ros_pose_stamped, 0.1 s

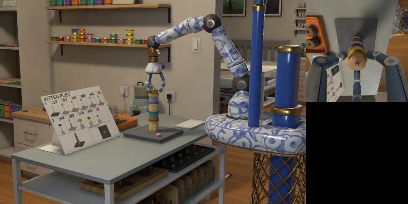R 515 124 254, -1 -1 -100, -86 51 0, 52, tips 0 -34 147, 30 17 147, -29 17 146. Base. Camera -749 2000 620, 55 -81 -19, -83 -56 0
pose: {position: {x: 0.5148, y: 0.1237, z: 0.2539}, orientation: {x: 0.496, y: -0.868, z: 0.001, w: 0.006}}
gripper: {position: 0.0518}
thumb: {thumb_x: 0.0000, thumb_y: -0.0341, thumb_z: 0.1470}
index: {index_x: 0.0296, index_y: 0.0167, index_z: 0.1470}
middle: {middle_x: -0.0292, middle_y: 0.0168, middle_z: 0.1462}
base: {forward: 0.0000, left: 0.0000, turn_left: 0.000}

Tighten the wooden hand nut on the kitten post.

pose: {position: {x: 0.5147, y: 0.1237, z: 0.2538}, orientation: {x: 0.497, y: -0.868, z: 0.001, w: 0.006}}
gripper: {position: 0.0517}
thumb: {thumb_x: 0.0000, thumb_y: -0.0326, thumb_z: 0.1470}
index: {index_x: 0.0285, index_y: 0.0162, index_z: 0.1470}
middle: {middle_x: -0.0290, middle_y: 0.0164, middle_z: 0.1461}
base: {forward: 0.0001, left: 0.0001, turn_left: 0.000}
